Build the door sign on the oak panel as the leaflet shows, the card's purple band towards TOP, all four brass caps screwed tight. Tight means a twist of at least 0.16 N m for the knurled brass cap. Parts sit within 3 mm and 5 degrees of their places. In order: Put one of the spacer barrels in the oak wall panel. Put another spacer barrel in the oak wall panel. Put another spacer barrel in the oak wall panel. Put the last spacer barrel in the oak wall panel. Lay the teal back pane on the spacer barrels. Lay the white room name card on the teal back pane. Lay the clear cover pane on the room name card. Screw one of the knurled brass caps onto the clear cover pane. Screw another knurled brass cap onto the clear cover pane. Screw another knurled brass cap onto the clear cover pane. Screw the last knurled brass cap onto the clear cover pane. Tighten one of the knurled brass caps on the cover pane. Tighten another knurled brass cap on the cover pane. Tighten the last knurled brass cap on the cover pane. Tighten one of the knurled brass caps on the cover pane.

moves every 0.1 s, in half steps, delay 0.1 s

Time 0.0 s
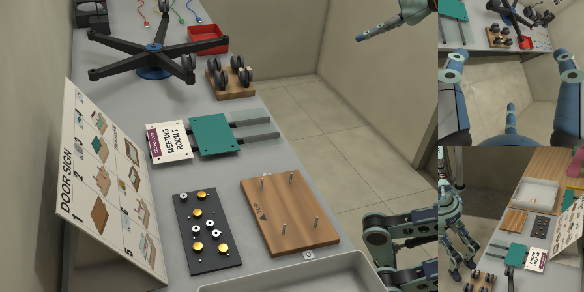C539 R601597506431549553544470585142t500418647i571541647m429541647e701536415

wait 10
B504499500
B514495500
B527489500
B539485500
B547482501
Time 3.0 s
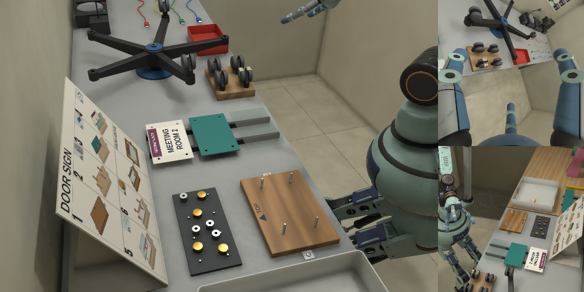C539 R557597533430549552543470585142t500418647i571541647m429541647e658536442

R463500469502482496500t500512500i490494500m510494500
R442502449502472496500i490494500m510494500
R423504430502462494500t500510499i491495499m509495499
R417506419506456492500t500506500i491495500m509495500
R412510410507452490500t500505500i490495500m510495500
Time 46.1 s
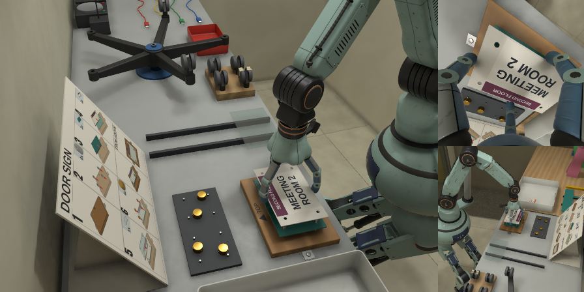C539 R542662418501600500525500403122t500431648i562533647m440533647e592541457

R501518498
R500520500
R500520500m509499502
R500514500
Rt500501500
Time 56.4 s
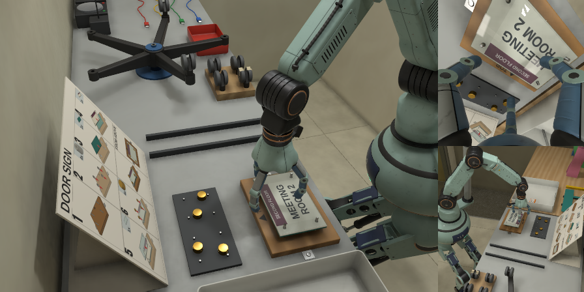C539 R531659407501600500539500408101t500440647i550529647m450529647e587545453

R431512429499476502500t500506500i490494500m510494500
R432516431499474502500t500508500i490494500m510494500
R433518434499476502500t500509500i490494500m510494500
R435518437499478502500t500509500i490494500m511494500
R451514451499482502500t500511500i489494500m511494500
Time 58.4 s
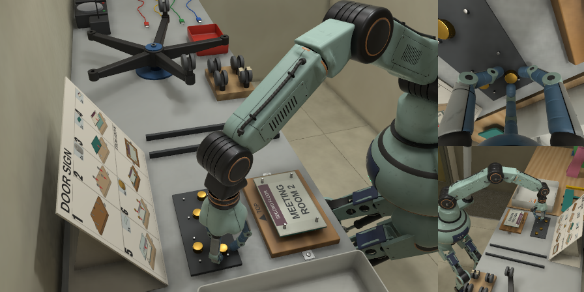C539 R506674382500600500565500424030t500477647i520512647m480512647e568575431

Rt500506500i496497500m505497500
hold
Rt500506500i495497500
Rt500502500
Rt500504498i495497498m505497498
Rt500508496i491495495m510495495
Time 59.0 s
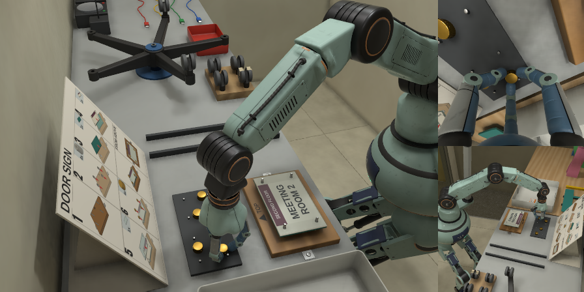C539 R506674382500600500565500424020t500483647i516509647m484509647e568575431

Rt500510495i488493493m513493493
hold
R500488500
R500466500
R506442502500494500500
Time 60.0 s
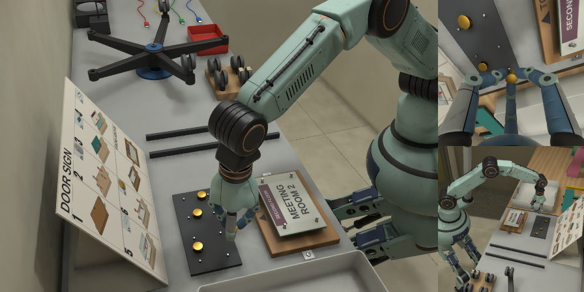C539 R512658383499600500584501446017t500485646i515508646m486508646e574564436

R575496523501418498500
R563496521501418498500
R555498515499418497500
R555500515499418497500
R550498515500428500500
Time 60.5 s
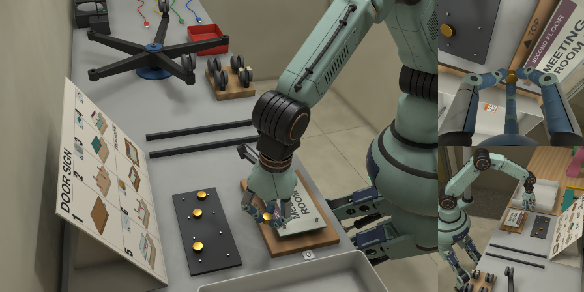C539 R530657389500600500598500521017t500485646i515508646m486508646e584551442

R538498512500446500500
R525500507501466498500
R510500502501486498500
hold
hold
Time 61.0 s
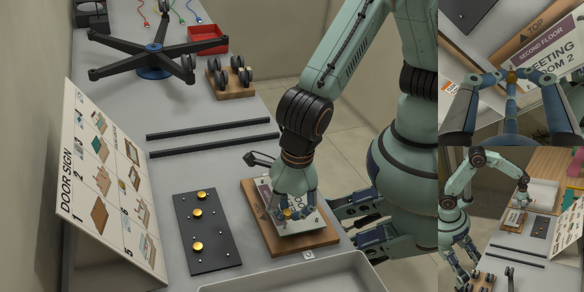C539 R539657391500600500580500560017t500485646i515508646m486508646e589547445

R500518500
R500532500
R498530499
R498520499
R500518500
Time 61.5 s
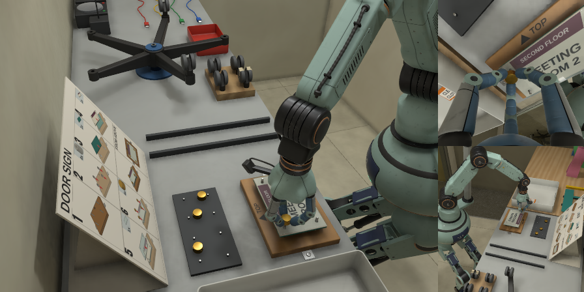C539 R539662391500600500580499560017t500485646i515508646m486508646e587549443

R502516501
R500508500
hold
hold
R500502500499528502500
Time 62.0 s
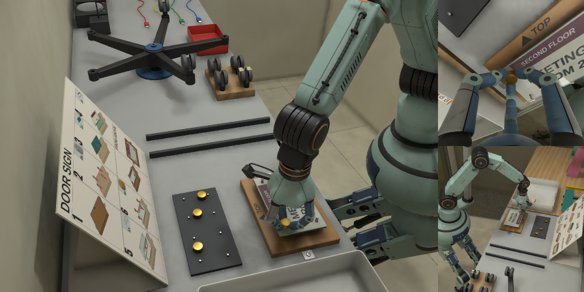C539 R539665391500600500580500560016t500485646i514508646m485508646e586550442

R498502499499558502500i489495495m511493494
R497500501500584500500
R497502501500600500500
R498502499500606500500
R500500500500608500500
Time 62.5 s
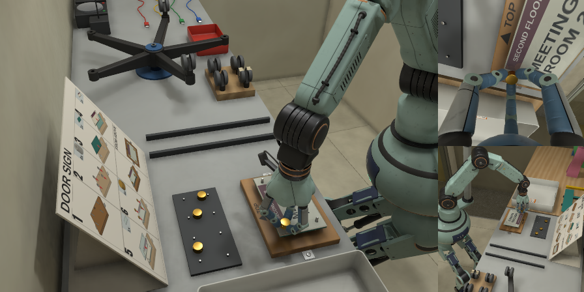C539 R539665391500600500600500496016t500485646i514509646m485509646e586550442

R497502501500610500500
R497502501502610501500
R500500500502608501500
R500502500499608502500
R497502501499608502500
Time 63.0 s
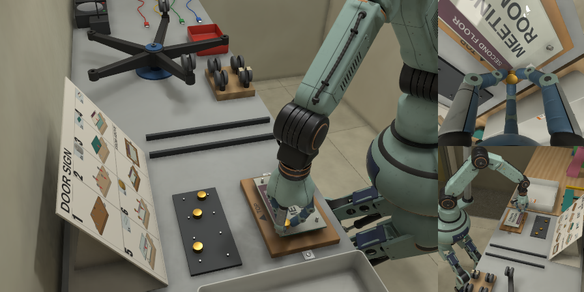C539 R539665391500600500548500412017t500485646i515509646m486509646e586550442

R497500501500610500500i489493494m510491494
R500500500500610500500
R499500502502608501500
R499500502502608501500
R500500500500610500500
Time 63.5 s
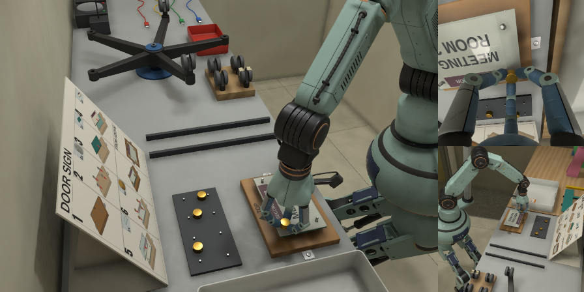C539 R539665392500600500449500414017t500484646i516508646m487508646e586550443

R499500502500610500500i487495494m508492495
R499500502500608500500
R500500500500608500500
R500500500500608500500
R500500500502610501500
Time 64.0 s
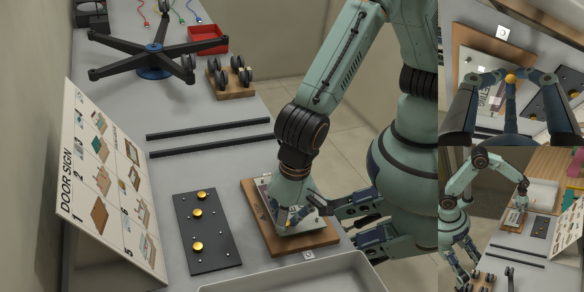C539 R539665391500600500400500499016t500484646i515508645m486507646e586550443

R500500500502608501500i489495495
R500500500500610500500
R500500500500610500500
R500500500500610500500
R500500500502610501500
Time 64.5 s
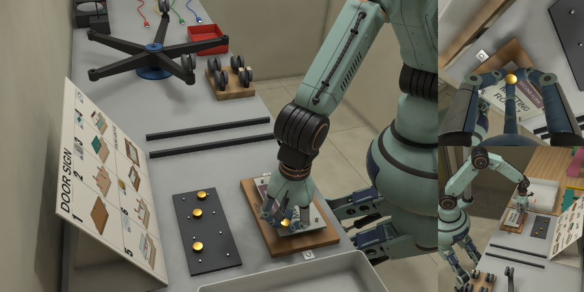C539 R539665391500600500448500585017t500484646i514508645m485507646e586550442

R500500500502610501500
R498500499499606502500
R498500499499592502500
R500500500500570500500i491494496m511494495
R500500500500540500500
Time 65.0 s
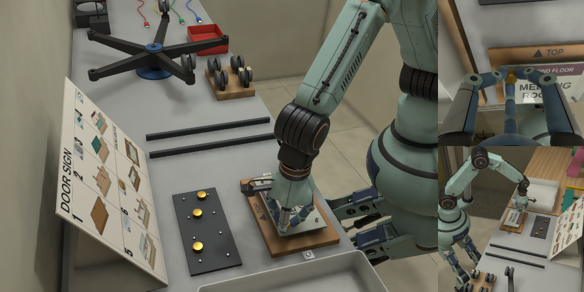C539 R539665391500600500537500593017t500484646i514508645m485507646e586550442

Rt500508496i493495496m509495495
Rt500506497i494496497m507495496
hold
Rt500505498i496497498m505496498
Rt500502499i498499499m502499499
R498500499500494500500t500499500i501501500m499501500
R498500499500478500500t500497500i503502500m498502500
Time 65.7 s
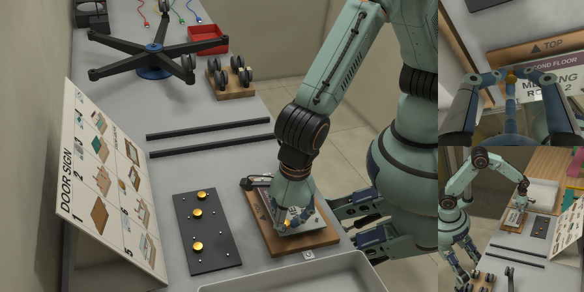C539 R539665391500600500547500588018t500484646i515508646m485508646e586550442

R500500500500458500500t500497500m498501500
R500498500500428500500
R499498502500404500500t500498500
R499498502500394500500t500498500m499501500
R500500500501392498500i501501500
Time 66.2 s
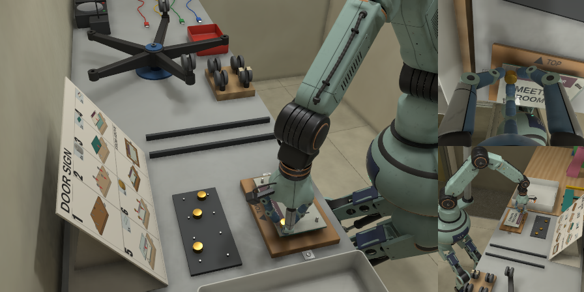C539 R539665391500600500496500600024t500480646i518510646m482509646e586550442

R500500500501388498500i501501501m499501500
R500500500498390499500
R499498502498388499500m500501500
R499500502500390500500m500501500
R500500500500392500500
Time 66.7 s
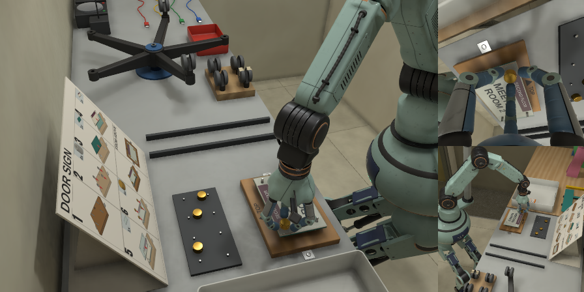C539 R539664392500600500412500547027t500478646i519511647m481510646e586549443

R501500498501392498500
R500500500501392498500
R498500499500390500500
R498500499498390499500
R500500500498390499500
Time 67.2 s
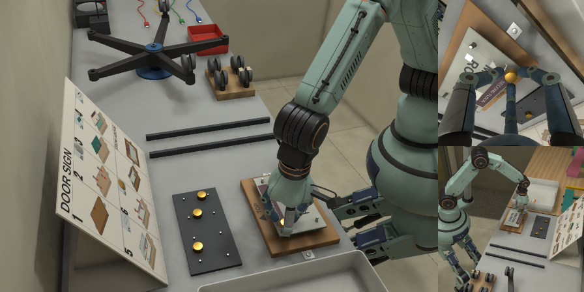C539 R539664391500600500414500448028t500478646i519511647m481511646e586550442

R500500500500392500500
R501500498500390500500
R501500498501390498500
R500500500500392500500
R500500500500390500500
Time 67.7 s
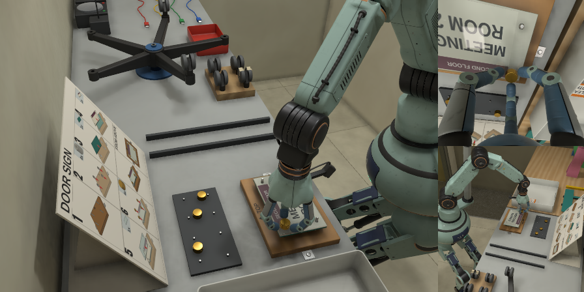C539 R539664391500600500502500400028t500478646i519511647m481511646e586550442

R500500500500388500500
R500500500500390500500
R500500500500390500500
R500500500500390500500
R500500500500390500500
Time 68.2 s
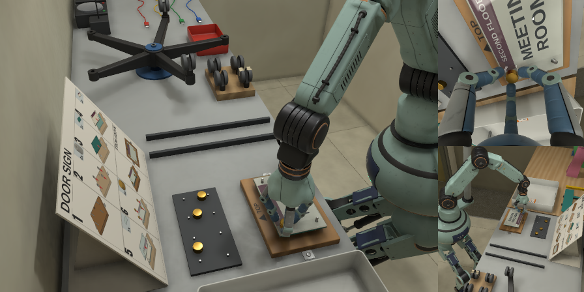C539 R539664391500600500587500451028t500478646i519511647m481511646e586550442

R500500500500390500500
R502500501501394498500
R502500501501408498500
R500500500498430499500
R500500500498460499500
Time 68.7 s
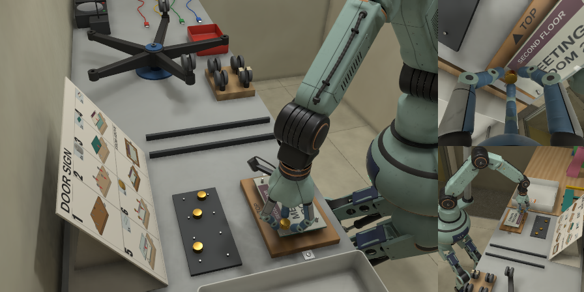C539 R539664391500600501589500545028t500478646i519511647m481511646e586550442

R500500500
hold
hold
Rt500505500i495497500m504498500
R500500500500502500500
R500500500500506500500i495497500m504498500
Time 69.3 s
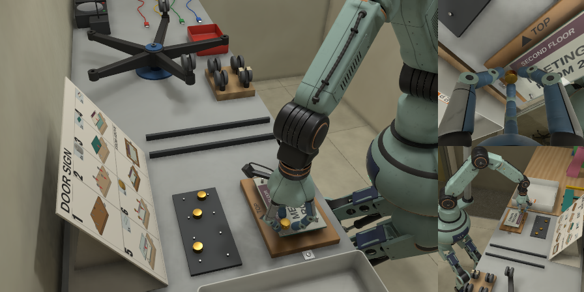C539 R539664391500600500580500560026t500480646i518511647m482511646e586550442

R500500500500512500500t500504500i496498500m504497500
R500500500500528500500t500502499i496497498m503498498
R500502500500552500500t500506497i491495495m508495496
R500502500502582501500t500509495i487493492m512492493
R501500498502606501500t500507497i489495494m509493495
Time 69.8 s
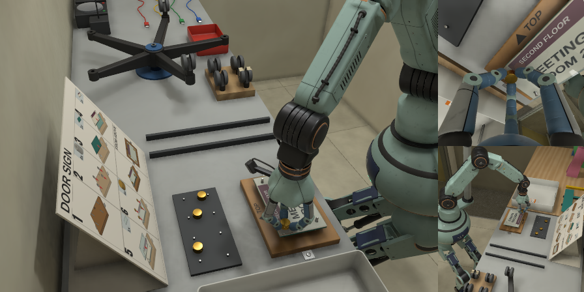C539 R539665391500600500592500540018t500483646i515508647m485510646e586550442

R499498497499614502500t500508497i488495494m510492494
R498498499499616502500t500508496i487495493m510492494
R498498499500620500500
R498500499502618501500i486495493
R498498499502618501500
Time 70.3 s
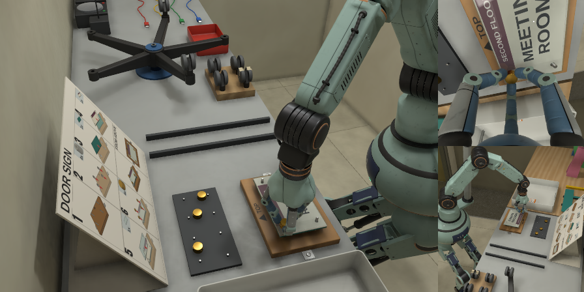C539 R539665391500600500580500440017t500484646i515507646m486509646e586550442

R498498499500616500500
R496498498499618502500
R496498500499618502500
R497498501500618500500
R497498501500618500500i486497493
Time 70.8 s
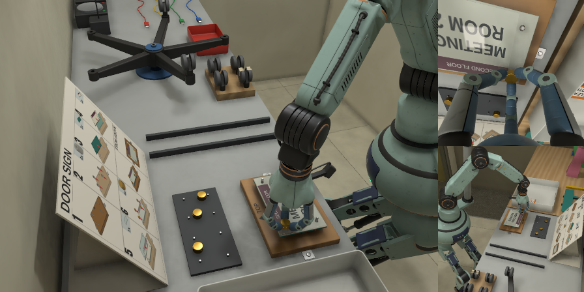C539 R539665391500600500482500402017t500484646i515507646m486509646e586550442

R497498501500620500500
R497498501500618500500
R497498501502620501500
R497498501501618503500
R499498502501618503500
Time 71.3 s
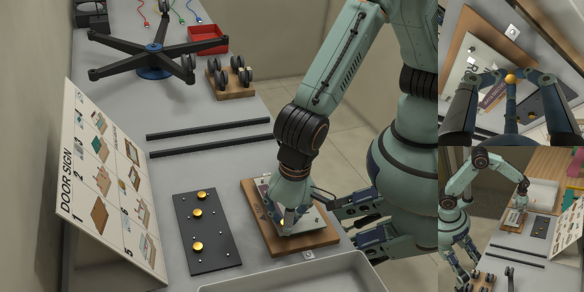C539 R539665391500600500404501473017t500484646i514507646m486509646e586550442

R498498504500618500500
R499498502500618500500
R499498502499618502500i487497494m509492495
R499498502501620503500
R501498503502618501500
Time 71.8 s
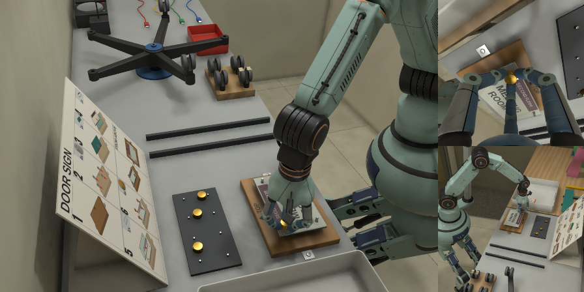C539 R539665391500600500433500574017t500484646i513508646m485508646e586550442

R502498501500620500500
R502498501500614500500
R502498501500600500500
R500498500502574501500
R500498500502540501500
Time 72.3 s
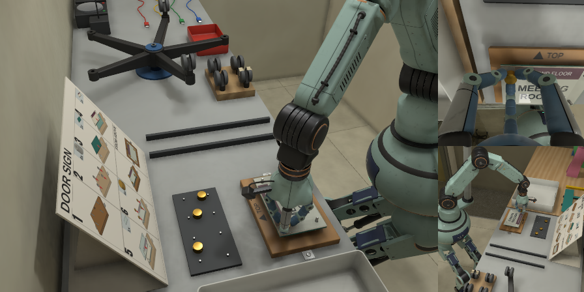C539 R539665391500600500532500595017t500484646i513508646m485508646e586550442

R501498498500514500500i489495495m511493494
hold
hold
R502498501500498500500t500506498i491496496m508494496
R502498501500494500500t500502499i497499498m503498498
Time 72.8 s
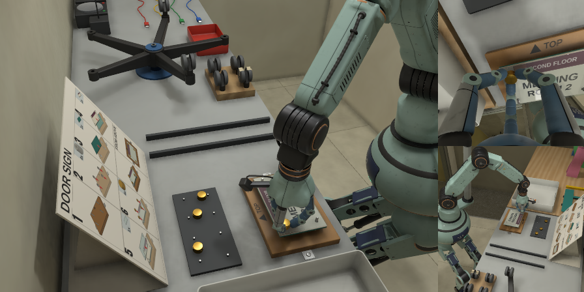C539 R539665391500600500549500587017t500484646i513509646m485508646e586550442

R502498501500478500500t500499500i501501500m499501500
R502498501500458500500t500497500i503502500m497502500
R502498501500428500500
R500498500500404500500
R500500500500392500500
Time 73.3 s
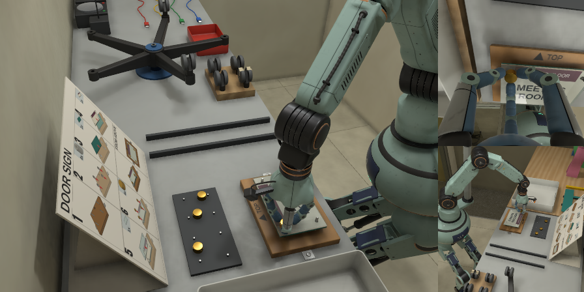C539 R539665391500600500508500600023t500481646i516510647m482510646e586549442

R500500500500390500500t500499500i502501500
R499500502501390498500t500498500m499501500
R499500502501390498500i502500500
R500500500498390499500
R500500500498390499500i501500500
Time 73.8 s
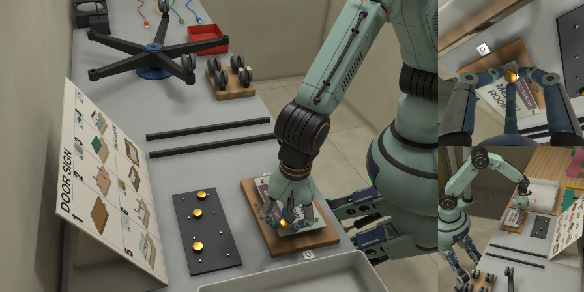C539 R539664392500600500418500558027t500479646i518511647m481511646e586550442

R500500500500390500500
R500500500501392498500
R500500500501388498500
R498500499498390499500
R498500499498390499500
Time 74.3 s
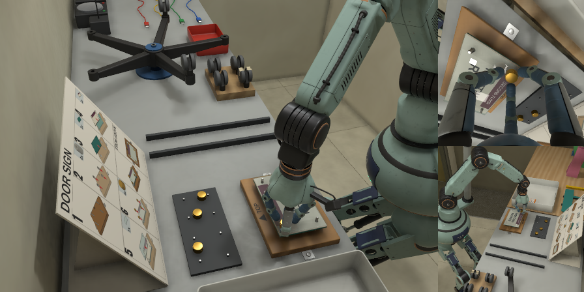C539 R539664392500600500409500458028t500479646i519511647m481511646e586549442

R500500500500390500500
R500500500500392500500
R500500500500390500500
R500500500500390500500
R501500498500392500500
